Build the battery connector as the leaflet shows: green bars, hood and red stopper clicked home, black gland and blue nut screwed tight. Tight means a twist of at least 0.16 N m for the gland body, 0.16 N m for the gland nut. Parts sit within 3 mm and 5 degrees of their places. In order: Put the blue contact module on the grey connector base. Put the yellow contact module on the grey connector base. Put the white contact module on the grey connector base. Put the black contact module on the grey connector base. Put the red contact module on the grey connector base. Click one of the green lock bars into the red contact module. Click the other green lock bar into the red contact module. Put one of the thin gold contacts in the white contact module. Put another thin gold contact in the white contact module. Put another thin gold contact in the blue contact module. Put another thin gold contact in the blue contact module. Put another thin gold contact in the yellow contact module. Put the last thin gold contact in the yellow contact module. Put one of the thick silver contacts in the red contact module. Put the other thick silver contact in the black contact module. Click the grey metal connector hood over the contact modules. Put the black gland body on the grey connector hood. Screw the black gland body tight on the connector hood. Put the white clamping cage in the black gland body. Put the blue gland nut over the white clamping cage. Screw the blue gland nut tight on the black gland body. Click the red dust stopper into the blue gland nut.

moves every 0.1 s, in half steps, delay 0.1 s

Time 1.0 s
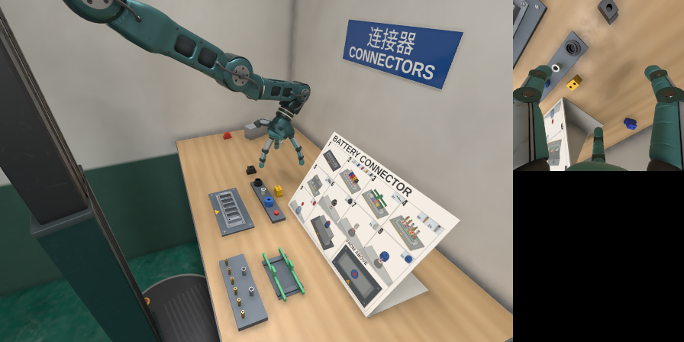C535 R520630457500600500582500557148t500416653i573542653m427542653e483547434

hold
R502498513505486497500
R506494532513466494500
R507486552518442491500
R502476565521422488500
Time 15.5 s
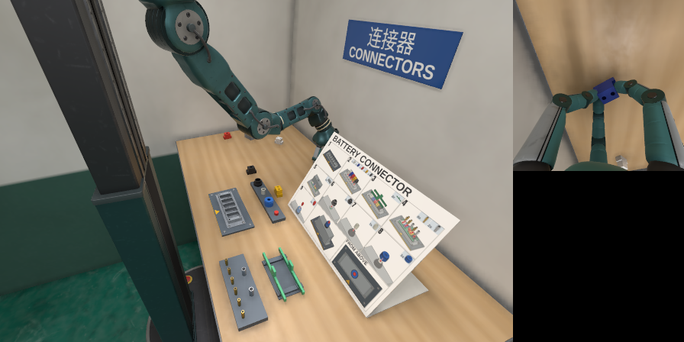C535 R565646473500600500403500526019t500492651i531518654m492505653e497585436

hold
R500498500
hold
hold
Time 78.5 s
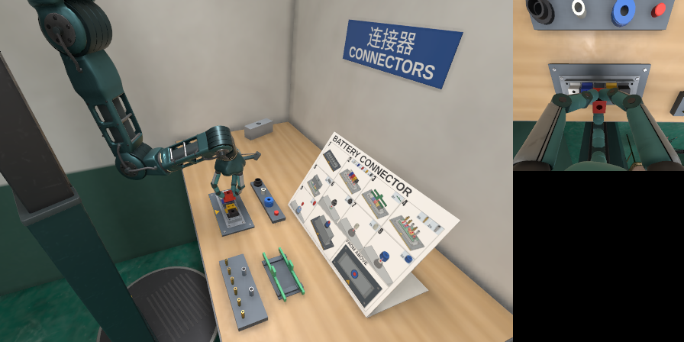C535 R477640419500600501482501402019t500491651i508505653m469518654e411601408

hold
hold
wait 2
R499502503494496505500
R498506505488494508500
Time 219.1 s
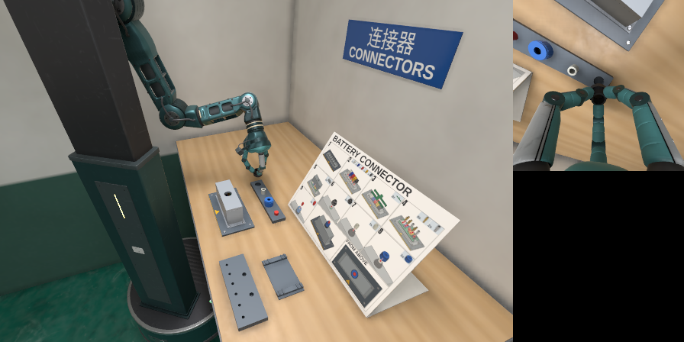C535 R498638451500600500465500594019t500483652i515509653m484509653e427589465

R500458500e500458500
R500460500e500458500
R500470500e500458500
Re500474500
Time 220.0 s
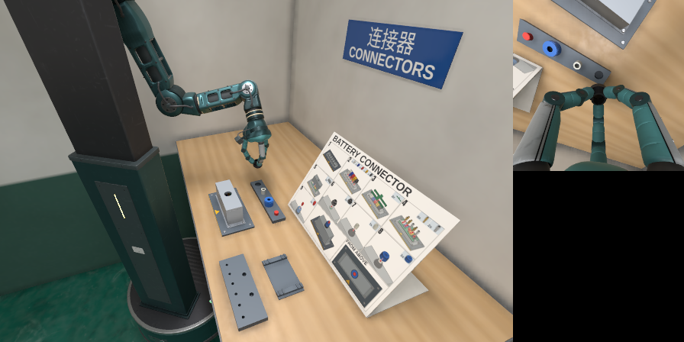C535 R499629451500600500465500594019t500483652i515509653m484509653e427576465

Ri480490488m520489488 B498500495
Ri480490488m520489488 B493500487
Rt500512494i480490488m520489488 B488500477
Ri479490488m520489488 B483500468
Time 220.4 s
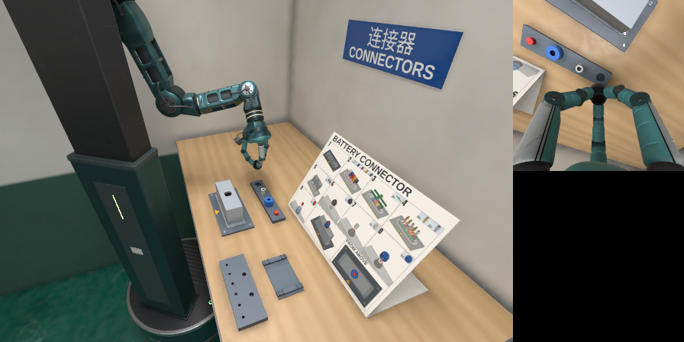C535 R498629447500600499467501595019t500483652i515509653m484509653e427576463

Ri479490488m520489488 B479501458
R498498496i479490488m520490488 B475501449
R498498496i479490488m520490488 B471502442
R499500498500502500500i479491487m520490488 B468502437
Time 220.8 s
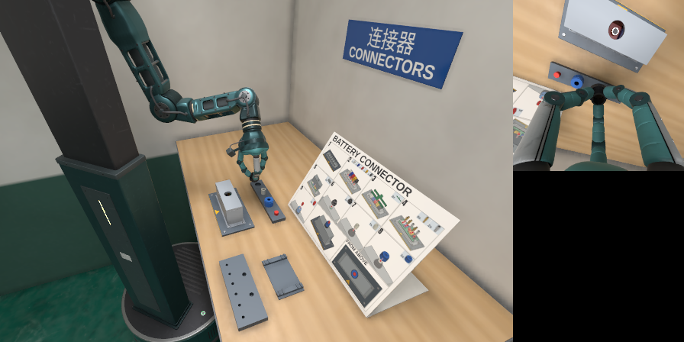C535 R495629426500600499480500598019t500483652i515509653m484509652e426576452

R499500498i479491487m520490488 B465502430
Ri479491487m520490488 B462503426
Ri479491488m520490488 B459503421
Ri479491488m520490488 B458503419
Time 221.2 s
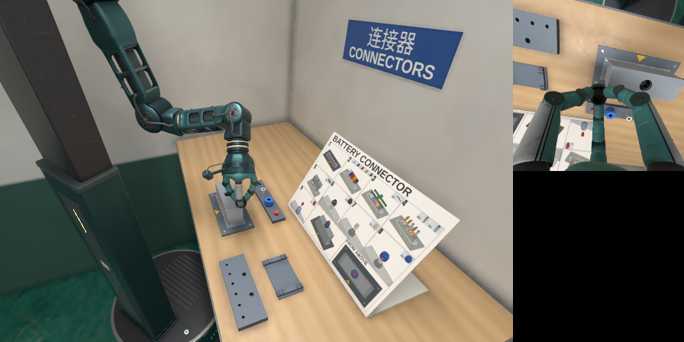C535 R484629392500600499501501600019t500483652i515509653m484509652e422576434

R497498499i479491488m520490488 B457503417
Ri479491488m520490488 B457504415
Ri479491487m520490488 B457504416
Ri479491487m520490488 B458504418
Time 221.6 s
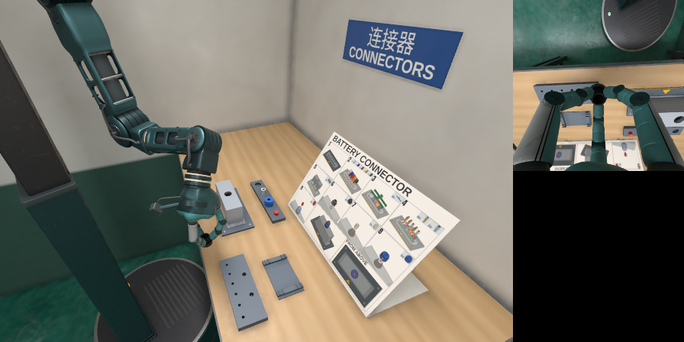C535 R461629356499600500526500597019t500483652i515509653m484509652e412576412

Ri479491488m521490488 B459503422
Ri479491488m521490488 B461503425
Ri479491488m521490488 B463503429
Ri479491488m521490488 B466503434
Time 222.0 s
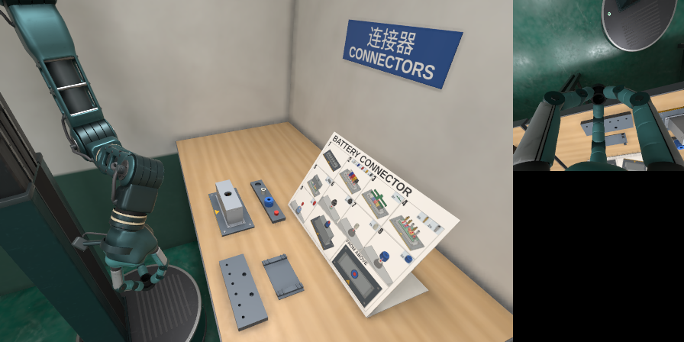C535 R433629329500600500547500588019t500483652i515509653m484509652e398576394

Ri479491488m521490488 B470502442
Ri479491488m521490488 B474502449
Ri479491488m521490488 B477502456
R504500503i478491488m521490488 B481502464
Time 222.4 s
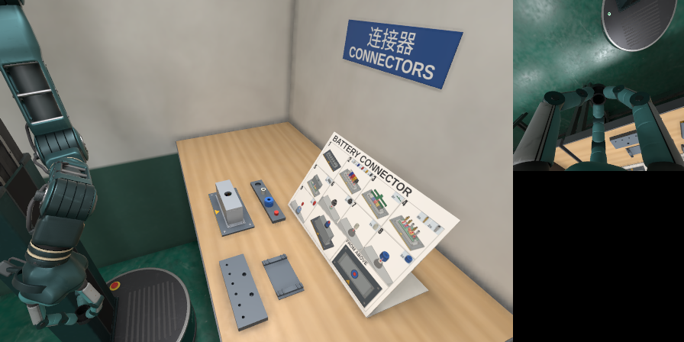C535 R408629313500600500561500579019t500483652i515509653m484509652e384576383

Ri478492488m521490488 B486501475
Ri478492488m521490488 B491501483
R504500503500498500500i478492488m521490488
Ri478492488m521490488
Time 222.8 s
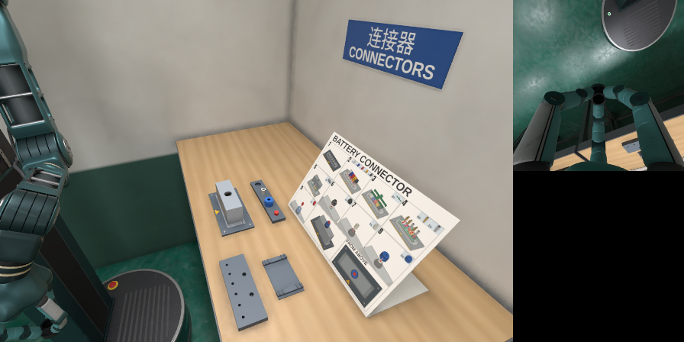C535 R398629308500600500567500575019t500483652i515509653m484509652e377576379

Ri478492488m521490488
Ri478492488m521490488
Rt500512495i478492488m521490488
Ri478492488m521490488
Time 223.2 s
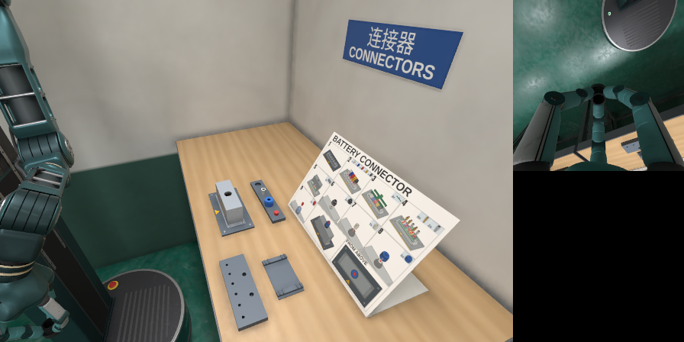C535 R399629309500600500566500575019t500483652i515509653m484509652e377577379

Ri478492487m521490487
Ri478492487m521490487
Ri478492487m521490487
Ri478492487m521490487
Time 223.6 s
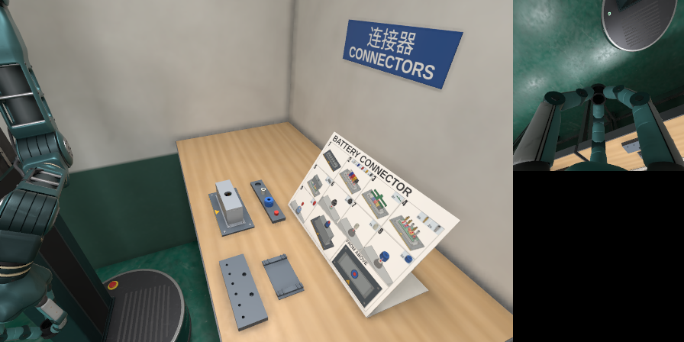C535 R398629309500600500566500575019t500483652i515509653m484509652e376577379

Ri478492487m521490487
R504498509500496500500i478492487m521490487 B500500500
R522494532500484500500i478492487m521490487
R542492560500472500500i478492487m521491487
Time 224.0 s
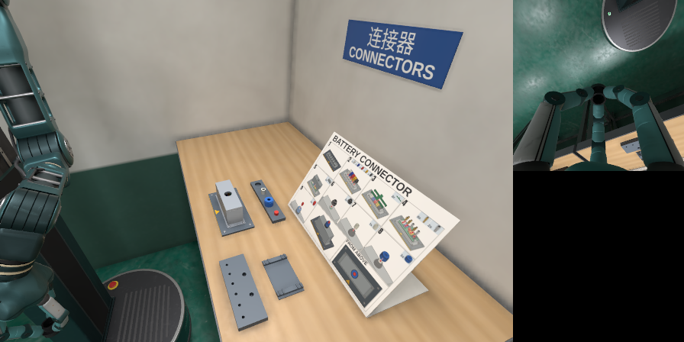C535 R399629310500600500564500576019t500483652i515509653m484509652e376577379

R556494586500462500500i478492487m521491487
R566496602500454500500i478492487m521491487
R570498606502452499500i478492487m521491488
R572500605502452499500i478493487m521491488
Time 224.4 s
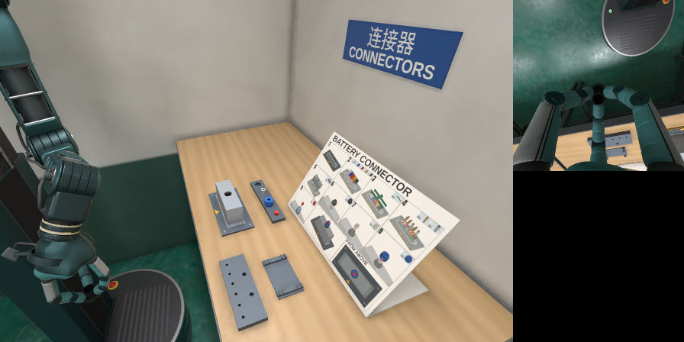C535 R411628328499600499540501592019t500483652i515509653m484509652e373579389

R571500603502450499500i478493487m521491488
R571500603502450499500i478493487m521491488
R572502605501450497500i478493487m521491488
R570502606501452497500i478493488m521491488
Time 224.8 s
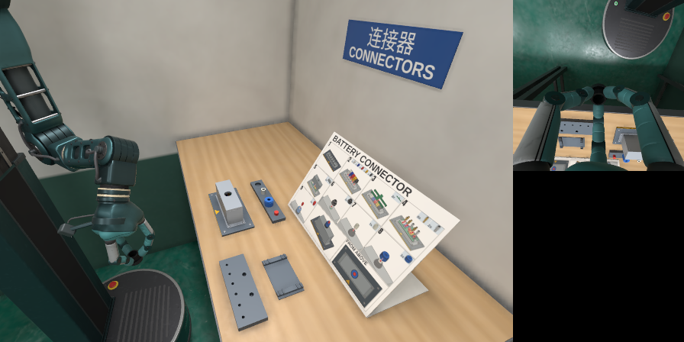C535 R426627350499600499505501600019t500483652i515509652m484509652e369579395

R570502606502452499500i478493488m521491488
R572502605502452499500i477493488m521491488
R574504604502450499500i477493488m521491488
R574504604502450499500i477493488m521491488
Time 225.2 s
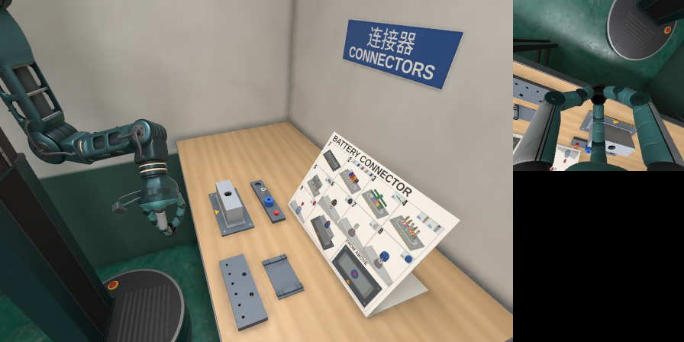C535 R441628372500600499471501596019t500483652i515509653m484509652e370579396

R572504605502450499500i477493488m521491488
R572506605502452499500i477493488m521491488
R572506605502452499500t500511495i477493488m521491488
R572506605502452499500i477493488m521491488
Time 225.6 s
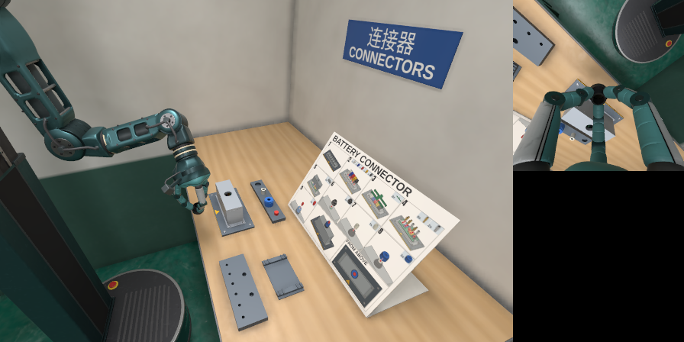C535 R456629393500600499439501579019t500483652i515509653m484509652e379578398

R572510605502450499500i477493487m521491488
R565510595502456499500i477493487m521491488
R548510568502468499500i477493487m521491488
R529508542502482499500i477493488m521491488
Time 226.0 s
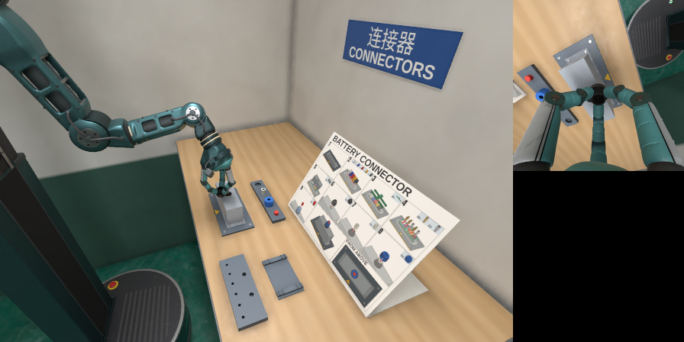C535 R470631414500600499417500555019t500483652i515509653m484509652e391575404

R513508518502490499500i477493487m521491488
R505504506i477493487m521491488
Ri477493487m521491488
Ri477493487m521491488
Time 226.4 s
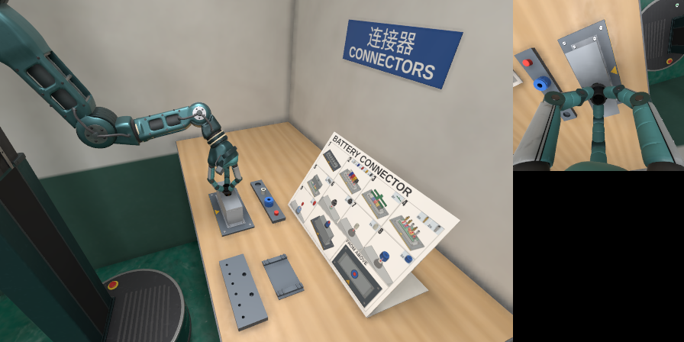C535 R473632418500600500413500550019t500483652i515509653m484509652e395574406

Ri477493487m521491488
Ri477493487m521491488
Ri477493487m521491488
Ri477493487m521491488
Ri477493487m521491488
Ri477493487m521491488
R500502500i477493487m522491488
R501506502499500503500i477493487m522491488
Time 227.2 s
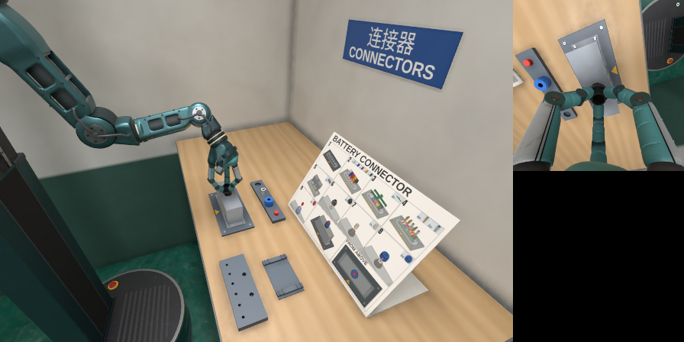C535 R473632418500600500413500550019t500483652i515509653m484509652e394574406

R504510503500500504500i477493487m522491488
R504510503i477493487m522491488
R500508500i477493487m522491488
R500506500i477493487m522491488
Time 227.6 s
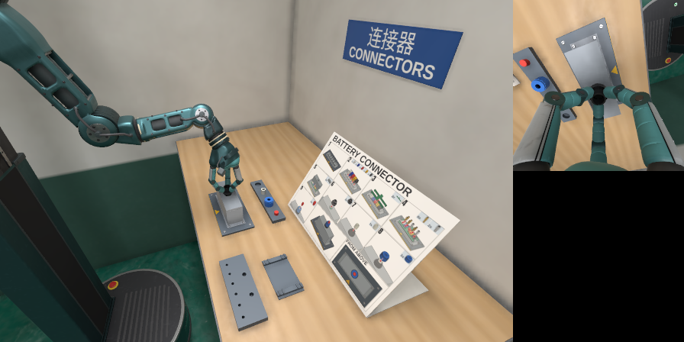C535 R473634418498600500413499550019t500483652i515509653m484509652e396573407

R498504501i477493487m522491487
Ri477493487m522491487
Ri477493487m522491487
Ri477493487m521491488
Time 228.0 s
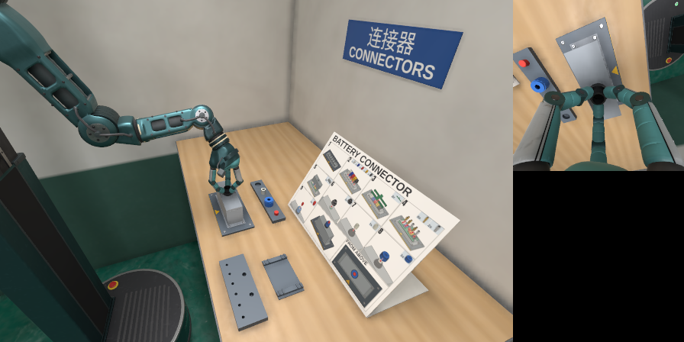C535 R473635418499600500413499550019t500482652i515509652m484509652e396573407

Ri477493487m521491488
R500504500500508500500i477493488m521491488
R500504500499528498500i477493488m522491488
R498504501498554496500i477493487m521491488
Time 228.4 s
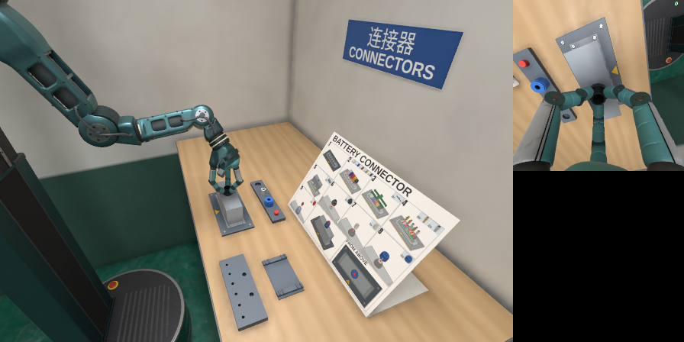C535 R473635418498600500414499552019t500482652i515509653m484509652e396573407

R498504501499584498500i477494487m521491488
R500506500500608500500i477494487m521491488
R500504500498616501500i477494488m521491488
R501504502497618499500i477494488m521491488
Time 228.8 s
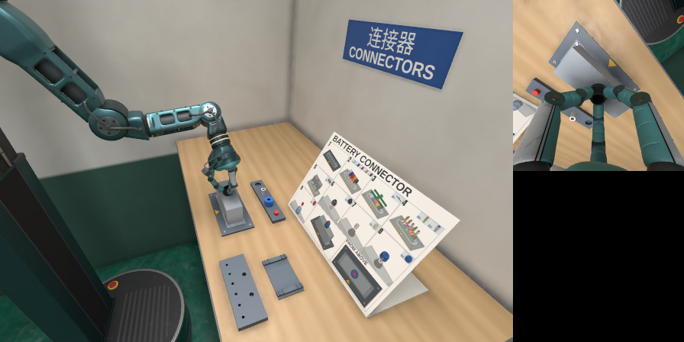C535 R473635418500600501454499589019t500482652i515509652m484509652e404569411

R500504500498618501500i477494488m521491488
R500504500500618500500i477494488m521491488
R500504500500618500500i477494488m521491488
R500504500500618500500i477494488m521491488
